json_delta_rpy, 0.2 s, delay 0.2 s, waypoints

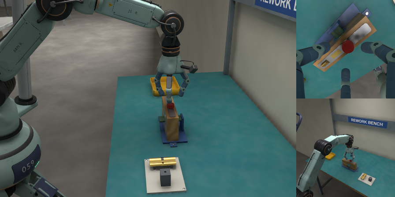R 522 222 155, 0 0 -100, -78 -62 0, 60, tips 0 -38 146, 33 19 146, -33 19 146. Base. Camera 747 -661 577, -30 85 -43, 95 32 -3

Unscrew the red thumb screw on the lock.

{"arm": {"position": {"x": 1.9, "y": -5.7, "z": -30.0}, "rotation": {"roll": 0.1, "pitch": 0.0, "yaw": 0.0}, "thumb": {"thumb_x": 0.0, "thumb_y": -0.2, "thumb_z": 0.0}, "index": {"index_x": 0.3, "index_y": 0.2, "index_z": 0.1}, "middle": {"middle_x": -0.2, "middle_y": 0.3, "middle_z": 0.1}}, "base": {"forward": -0.4, "left": -0.3, "turn_left": 0.0}}
